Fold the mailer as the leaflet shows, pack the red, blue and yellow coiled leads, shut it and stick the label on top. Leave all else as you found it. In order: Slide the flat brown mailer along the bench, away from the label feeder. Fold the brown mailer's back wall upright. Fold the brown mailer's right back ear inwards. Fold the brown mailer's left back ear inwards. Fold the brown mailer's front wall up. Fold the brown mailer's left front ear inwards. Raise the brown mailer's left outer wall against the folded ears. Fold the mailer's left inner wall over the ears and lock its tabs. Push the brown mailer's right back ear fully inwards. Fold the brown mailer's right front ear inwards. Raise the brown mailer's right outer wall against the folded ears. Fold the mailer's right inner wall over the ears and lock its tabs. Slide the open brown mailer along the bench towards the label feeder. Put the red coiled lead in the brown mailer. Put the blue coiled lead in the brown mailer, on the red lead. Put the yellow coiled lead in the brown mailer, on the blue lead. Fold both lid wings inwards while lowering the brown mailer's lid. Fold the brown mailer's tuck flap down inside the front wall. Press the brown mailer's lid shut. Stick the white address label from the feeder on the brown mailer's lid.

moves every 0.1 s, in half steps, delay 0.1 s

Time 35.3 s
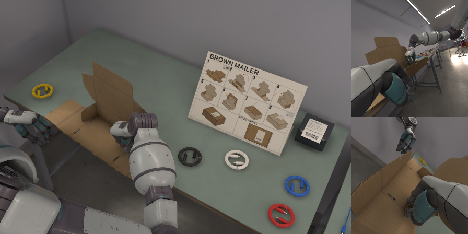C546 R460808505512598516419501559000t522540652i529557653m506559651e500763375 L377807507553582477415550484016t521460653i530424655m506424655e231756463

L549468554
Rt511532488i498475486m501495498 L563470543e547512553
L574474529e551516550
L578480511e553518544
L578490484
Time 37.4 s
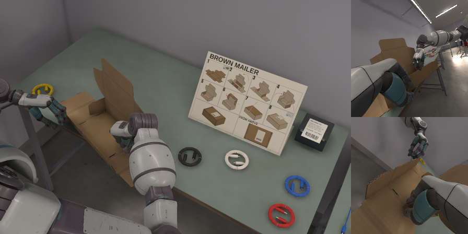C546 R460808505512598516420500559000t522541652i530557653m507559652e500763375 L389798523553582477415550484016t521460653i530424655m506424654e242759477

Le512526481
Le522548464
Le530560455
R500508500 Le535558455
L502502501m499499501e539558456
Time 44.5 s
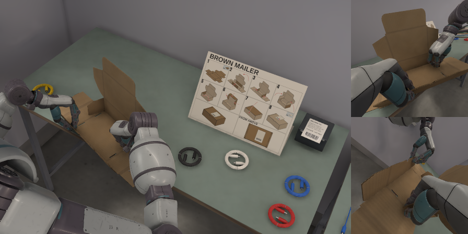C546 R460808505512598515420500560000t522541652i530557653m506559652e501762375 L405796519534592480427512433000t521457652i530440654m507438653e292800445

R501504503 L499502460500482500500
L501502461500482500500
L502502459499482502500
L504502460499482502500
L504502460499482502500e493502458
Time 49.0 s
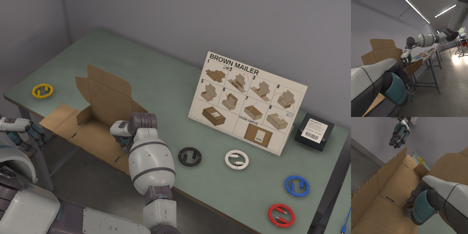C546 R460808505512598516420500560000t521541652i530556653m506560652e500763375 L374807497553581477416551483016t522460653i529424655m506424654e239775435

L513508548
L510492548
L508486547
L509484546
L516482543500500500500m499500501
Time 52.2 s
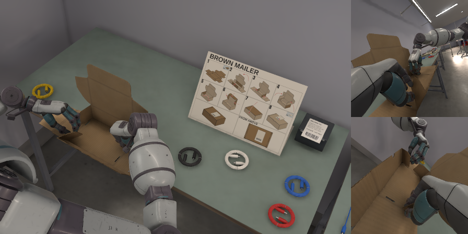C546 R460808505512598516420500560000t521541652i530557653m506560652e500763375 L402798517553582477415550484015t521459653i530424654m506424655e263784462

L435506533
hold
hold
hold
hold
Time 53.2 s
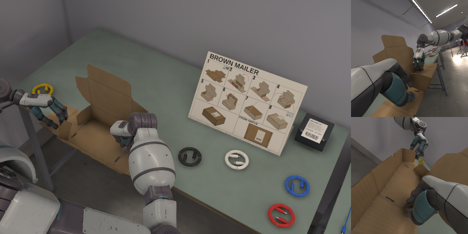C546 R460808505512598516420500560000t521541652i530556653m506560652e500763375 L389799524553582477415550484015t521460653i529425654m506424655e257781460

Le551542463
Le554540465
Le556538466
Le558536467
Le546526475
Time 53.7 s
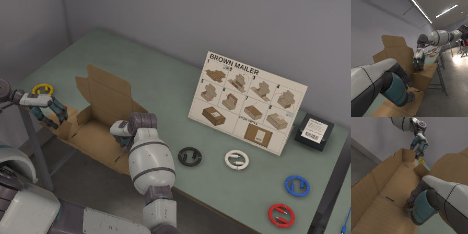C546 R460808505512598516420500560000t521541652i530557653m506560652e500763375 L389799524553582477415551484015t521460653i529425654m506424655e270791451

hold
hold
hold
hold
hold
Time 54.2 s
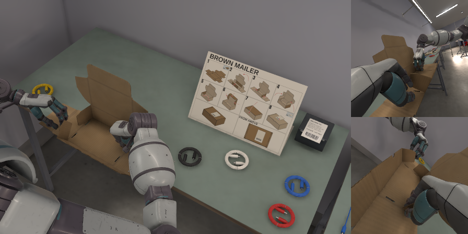C546 R460808505512598516420500560000t521541652i530556653m506560652e500763375 L389799524553582477415550484015t521460653i529425654m506424655e276795448

L479496492488492493500t500502500i500497500m500498500
L456490484477484484500t500506500i500494500m500494500
L439490477470478479500t500509500i500491500m500491500
L442492476470476479500t500511500i500490500m500490500
L445504478469476481500t500511500i500489500m500490500
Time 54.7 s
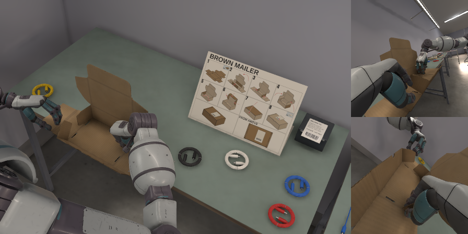C546 R460808505512598516420500560000t521541652i530557653m506560652e500763375 L382797521562574473422555470026t521465653i529419654m506419655e273796438

L450514481469476481500t500511500i500489500m500489500
L454530483471476482500t500511500i500489500m500489500
L458538484471474482500t500511500i500489500m500489500e517508407
L458544484470474484500t500511500i500489500m500489500e523506409
L463544484472474485500t500511500i500489500m500489500e519500416
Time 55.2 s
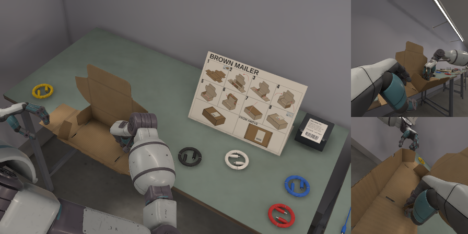C546 R460808505512598516420500560000t521541652i530556653m506560652e500763375 L370800516578555472440555442060t521482653i529401654m506401655e272797415

L471550487472474485500t500512500i500490500m500489500e496490430
L480558490472474485500t500512500i500490500m500489500e490488440
L490564494471474487500t500509500i500492500m500492500e486486451
L499566497472472488500e485486460
L504568498472472488500e479484469
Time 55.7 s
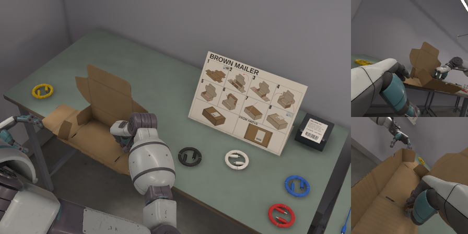C546 R460808505512598516420500560000t521541652i530556653m506560652e500763375 L364812513590538479463544418095t521500653i530385655m506384655e273795398

L507568497472472488500i500499500e486488473
L513554510479478489500m500499500e509500485
L521540523484484492500e536514494
L528514538492490498500e537520516
L529492541e516512531
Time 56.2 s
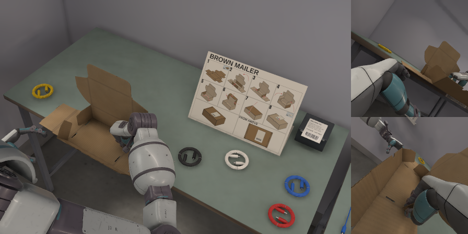C546 R460808505512598516420500560000t521541652i530557653m506560652e500763375 L366825515597525492485528405099t521502653i530382655m506382655e273795393

L519460530501502503500e480498532
L507436511501506506500
L506426501502512508500
L515424507504518509500
L528430515503518507500
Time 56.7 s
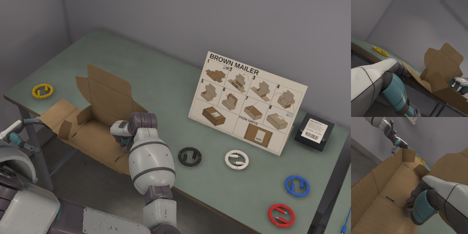C546 R460808505512598516420500560000t521541652i530557653m506560652e500763375 L370815520596527490482527405099t521502653i529382655m506382655e268793400

R502520501 L541438518506516506500
L552444511509508508500i501500500
L560448502515502509500
L565456486518496513500i501499500e475488536
L570464475521492515500e480490525
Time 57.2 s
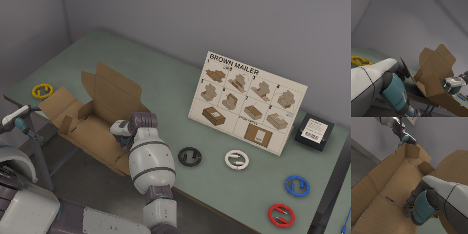C546 R460808505512598516420500560000t521540652i530556653m506559651e500763375 L380800522592535482471531410099t521502653i529383655m506382655e258790416

L570474466521486515500e510506492
L569484460519482514500i502500500e558530444
L552492469513486510500e563532440
L530496486
Li503502501
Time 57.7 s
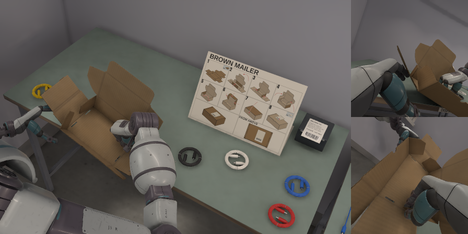C546 R460808505510598516420498560000t521539652i530556653m507558651e500763375 L394794515588547499477542412100t521502653i528380654m506382655e264793411

Li503502501
hold
Li503501500
hold
hold
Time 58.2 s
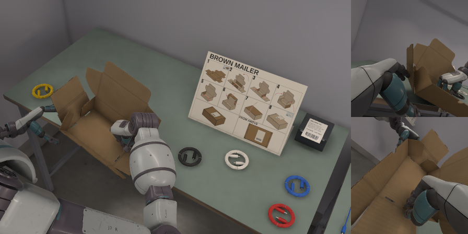C546 R460808505510598516420499560000t521538652i530555652m507558651e500763375 L396794514588547499477542412099t521502653i530383655m506382655e265794410

Li502500500
hold
hold
Le510504492
Li501499500e529512476
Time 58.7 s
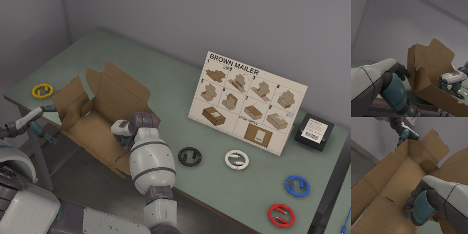C546 R460808506511598516420499560000t521538652i530555652m507558651e500763375 L396794514588547499477542412099t521502653i531383655m506382655e265793410

Le545516465
Le552518462
Le557518460
Le560518460
Le546512472
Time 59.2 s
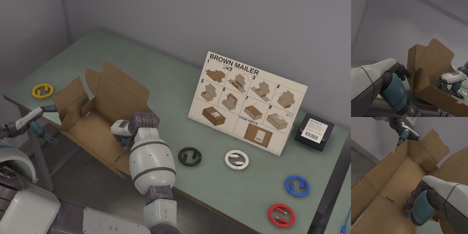C546 R460808506511598516420499560000t521538652i530555652m507558651e500763375 L395794514588547499477542412099t521502653i530382655m506382655e276797402

hold
Li501500500
hold
hold
hold
L504520500i501500500e470494514
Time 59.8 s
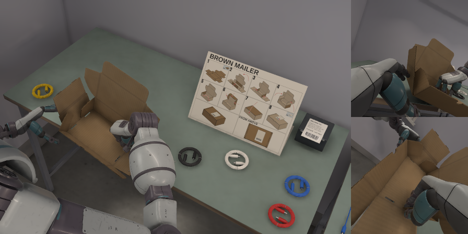C546 R460808506511598516420499560000t521538652i530555652m507558651e500763375 L395794514588547499477542412099t521502653i530382655m506382655e282799398

L504540500e447486529
L503554499501500498500e444486529
L504552500499500497500e463490522
L506552499498502496500e476494516
L504546500498502496500i500501500e483494516
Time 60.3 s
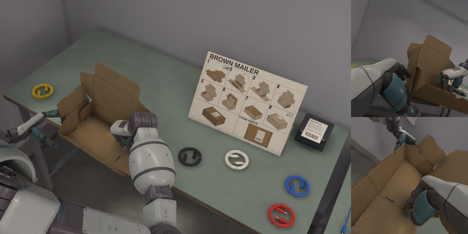C546 R460808506512598516420500560000t521539652i530555652m506558651e500763376 L396803514589546500478542412100t521502653i530381654m506382655e273796403

L504534500e489496510
hold
hold
hold
L473498514492510498500
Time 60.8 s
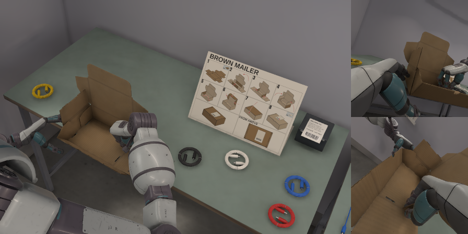C546 R460808505512598516420500560000t520540652i530555652m506559652e500763375 L396809514590544499478542412100t521502653i530381654m506382655e271796405

L444494529484518495500i501502501
L425482541483520494500
L433470536486516496500
L459456524
L490450513498504503500i500499500
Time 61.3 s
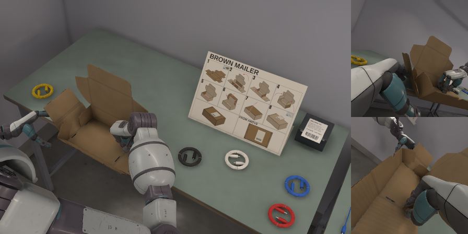C546 R460808505512598516420500560000t520540652i530555652m506560652e500763375 L384805519590540485470534411099t521502653i530383655m506382655e260791415

L525454494505498508500e479488522
L549460481514490511500i499499499e503502499
L568476467518482509500e546526456
L571486464518480504500e581540426
L548494476513486501500e569532437
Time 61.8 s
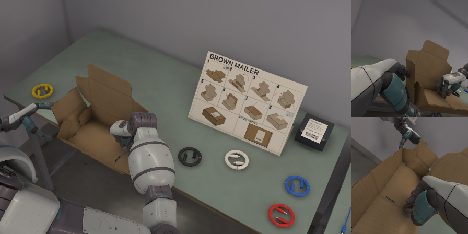C546 R460808505512598516420500560000t520540652i530555652m506560652e500763375 L389795518588547491471538412099t521502653i529383654m506382655e258790416

L522498490
Li501499500
hold
hold
L507500500502500504500t500497500i500505501m500503500
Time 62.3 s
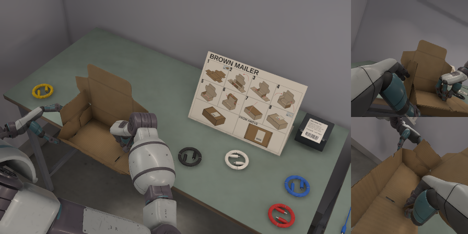C546 R460808506512598516420500560000t520540652i530555652m506560652e500763375 L395794515588547500477543413099t521502653i529382654m506382655e267794408

L513498498504498505500t500493500i500509501m500506500
L514496499505496508500t500491500i500512500m500509500
L512496500504496509500t500502500i500511500m500511500
L511496502503496511500i501510500m500511500
L511498502502498513500i501512500m500511500
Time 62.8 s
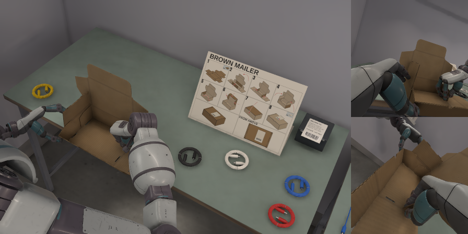C546 R460808505512598516420500560000t520540652i530555652m506560652e500763376 L397793515586551503477544413084t521496653i529391655m506392655e274797404

L512500503502498513500t501493500i501503500m500501499e533510492
L512498503502498513500t501475500i500512500m500503499e525508497
L513498501502496513500t502461497i500521498m500507498e528508496
L513498501501494517500t502463495i500523497m500510498e535510493
L514500499499494521500t503469492i500529494m500515497e537510497
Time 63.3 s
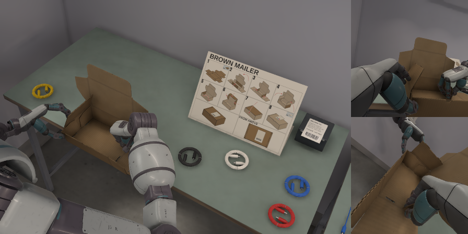C546 R460808505512598516420500560000t520540652i530555652m506560652e500763375 L398792515581559507476544413058t522479654i529400655m506402654e282799401

L516498501499494525500t502480494i500524495m500515498e534510507
L515500502499494525500t501490498i500517498m500511500e528510515
L512500503498496522500t500497500i500509499e523510519
L511504502t500502501i500504500m500501502e515506514
L511506502499500506500i500504500m500501502e506504509
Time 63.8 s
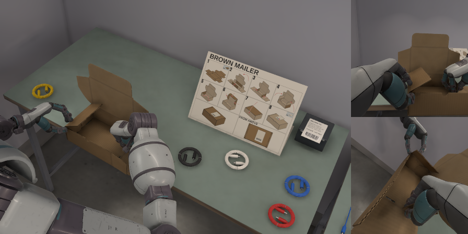C546 R460808505512598516420500560000t520540652i530555652m506559652e500763375 L400791516570571512475540412023t522462651i529418653m506420652e290801402

Lt501503501i500502501
hold
Lm500501500
L510510504499502506500t500503501i501499501m500499501e496500518
L515510507501504514500t500508501i501492501m500491501e484502544
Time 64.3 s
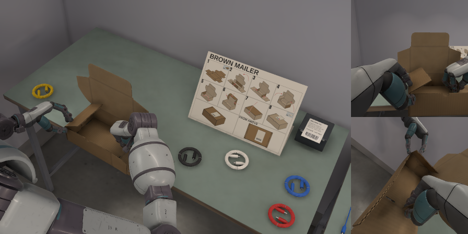C546 R460808505512598516420500560000t520540652i530555652m506559652e500763375 L400790516567573513474539412025t522467652i529421654m506422654e290802402

L519512507502504520500t500514501i501483501m500482501e478500562
L517514503502502523500t500514501i500481501m500482500e478500559
L512514500501502522500t500509500i500485500e484498549
L507514500500502519500i500491500m500495500e491500541
L505514503499504516500i500495500m500498500e497500531
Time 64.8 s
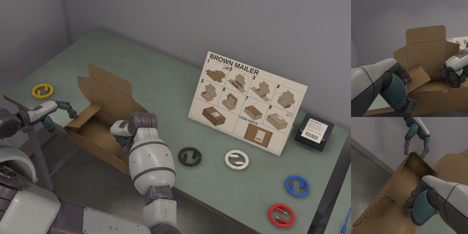C546 R460808505512598516420500560000t520540652i530555652m506559652e500763375 L402791516558580514468538413057t521481654i530403655m506403655e286802413

L504518500499504513500e501500517
L505516503501502510500i499500500e505500508
Li499501500
L505516503i499503500
hold
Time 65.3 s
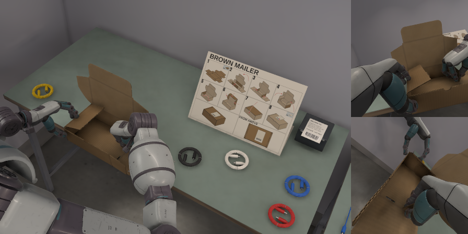C546 R460808505512598516420500560000t520540652i530556652m506559652e500763375 L402792516551585516464537415065t521483653i530396654m506400655e286802416

Li500505500
hold
Rt503525492i498486493m500494497 Li499506501
Rt501509498i499495498m500498499 Li499507501
Rt500499500i500501500m500501500 Li499508501
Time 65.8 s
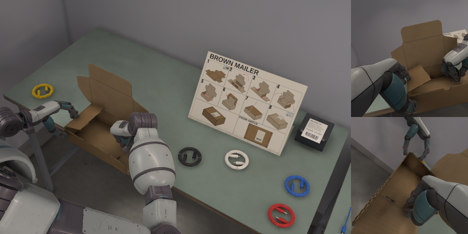C546 R460808505512598516420500560000t520540652i530556652m506559652e500763375 L402793516551585516464538415065t521483653i530396654m506400655e286802416

L503516502i499508500
Rm500501500 Li499509500
Rt501500500i501506502m500501500 Li499509499
Rt501499499i501509502m500503500 Li499510499
Rt501495500i501515501m500510501
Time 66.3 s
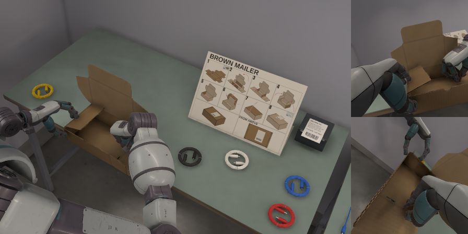C546 R460809505512598515420501560000t519537652i530555652m506561652e500763376 L402792516551585516464538415064t521483653i530398655m506400655e286802416

Rt502491501i501527500m500517502 Li499511499
Rt502492501i500534499m500515502
Rt503492502i500535501m500510502 Li499512499
Rt503491502i498524501
Rt502499502i499506503 Li499513499
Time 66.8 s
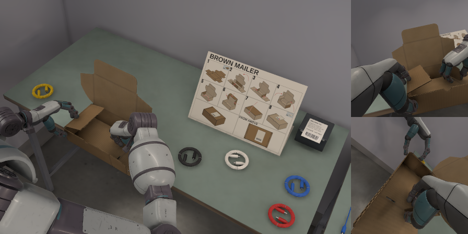C546 R460809505512598515420501560029t520532652i530584651m506579654e500763376 L402792517551585516464538415064t521483653i530398655m506400655e286802416

Rt501500501i500495503
Rt501499501i501492503
Ri501491501 Li499514499
Rt501501500i501493501
Rt502514497i500494498m500496498 Li499515499
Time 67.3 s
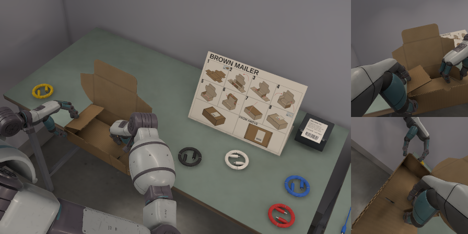C546 R459808506510598516420498560034t521530653i529590655m506580654e500763375 L402792517551585516464538415064t522483653i530398655m506400655e286802416

Rt503528492i500485496m500491497
Rt504536487i500478493m500488495 Li499516499
Rt503526490
Rt501513495i500486497m500493498 Li499516498
R504512498t500505499i500494500m500494499 Li499516498
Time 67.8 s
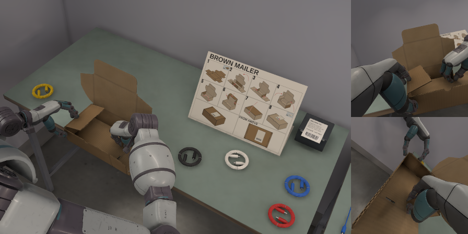C546 R460809506510598516420498560000t524557646i529577651m506572651e500763375 L402792517551585516464538415064t522483653i530399655m506400655e286802416

R502498497498496496500t500500501i500497500m500495500 Li499517498
R499484497499492497500t499497502i501499501m500496500
R496468500498490499500t499495503i501502501m500496500
R494456499500490500500t499494503i501504502m500497500
R495446497500492500500t499496502i500502501m500499501
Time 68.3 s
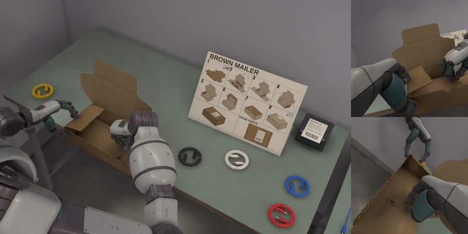C546 R459806505511598516418500557001t523551650i530576652m506570653e501762376 L403792517551585516464538415064t521484653i530400655m506400655e286802416

R498440496500494500500t499495502i500502501
R499430497t499491502i500498501m500508501 Lt500498500i498517498
R502428497t499486502i500501501m500511501
R502448497t500487501i500502501m500510501
Rt500495500i500502500m500505500
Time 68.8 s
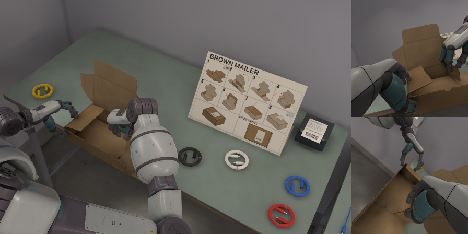C546 R459789504511598517415500553017t521539653i530578655m505576654e505756379 L403792517551585516464538415064t521484653i530401655m506400655e287802416

hold
Rt500502500 Li499517498
R501502503500498500500t500502500 Lt500497501
hold
Lt500497500
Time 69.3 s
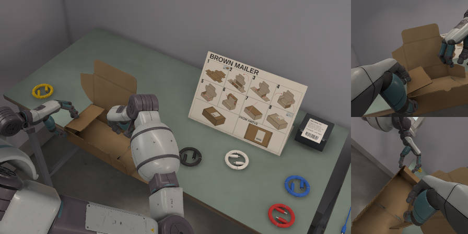C546 R459787504510598517415500553025t521535653i530580655m505580654e505755379 L403792517551585516464538415063t521484653i529401655m506400655e286802416

hold
hold
Li500517498
hold
hold
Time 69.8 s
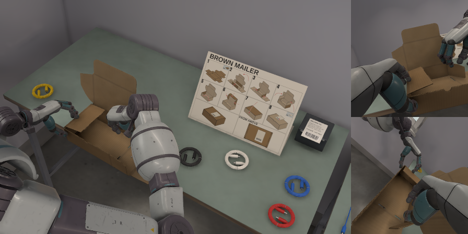C546 R459787504510598517415500552024t521535653i530580655m505580654e505755379 L403792517551585516464538415062t521483654i530401655m506400655e286802416

hold
Lt500498499i499516497
hold
hold
hold
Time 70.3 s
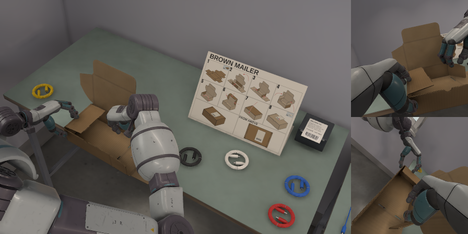C546 R459787504510598517415500552024t521535653i530580655m505580654e505755379 L403792517551585516464538415063t521484653i530402654m506400655e287802416

hold
Li498515498
hold
Li498515499
Lt501497501i499514499
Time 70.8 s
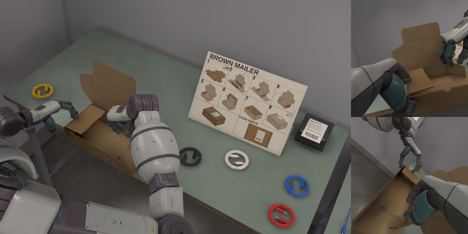C546 R459787504510598517415500552024t521535653i530580655m505580654e505755379 L403792517551585516464538415062t521484653i530402654m506400655e287802416

hold
hold
R470478526496506502500t500497500i500503500m500503500
R438456551494514506500t500494500i500507500m500506500
R416440568496516507500t500491500i500510500m500509500
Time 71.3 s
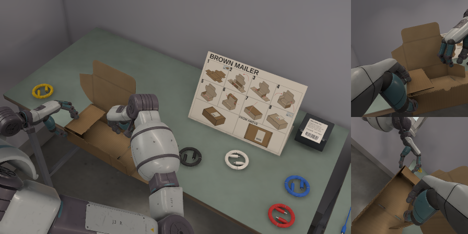C546 R458786505510598516416500554026t521535653i530581655m505581654e505756381 L403792517551585516464538415061t521482654i530402655m506400655e286802416

R417446566496516507500t500489500i500511500m500511500 Lm500501500
R413458564498510503500t500489500i500511500m500511500 Li499513499
R408474565499506502500t500490500i500509500m500509500 Lt500499499
R403484565
R404488568 Lt500500499i499512498
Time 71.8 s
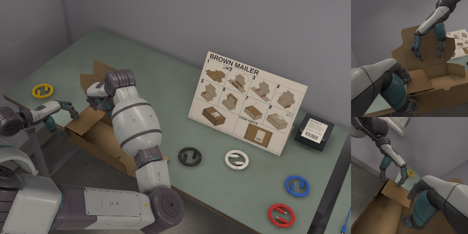C546 R436774521508599512422499562057t521520653i530597655m505597654e496757405 L403793517551585516464537415061t522482654i530402655m506401655e286802416

R405492571
R415502570
R446526549
R484550523
R511564502 Lt500500501
